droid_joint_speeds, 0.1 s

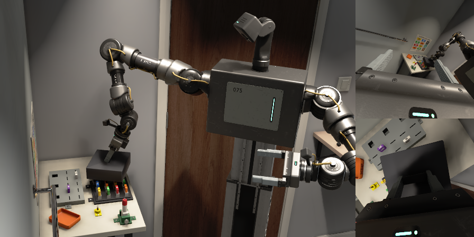R joints 24 106 -84 135 -36 -50 6, 156 -606 143, 10 -43 -90, -97 -23 0, 58. L joints 51 39 -30 108 -53 24 -99, 524 95 451, 6 -100 -7, -97 -8 23, 110. Torso joints 914. Base. Camera 1714 219 1108, -87 -28 -40, -33 94 5

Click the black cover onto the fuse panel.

[0.14, -0.04, -0.11, 0.09, 0.38, -0.11, -1.01, 0.56, 0.00, 0.01, 0.01, 0.02, 0.00, 0.00, 0.01, 0.00, -0.001, 0.000, 0.000, 0.00]
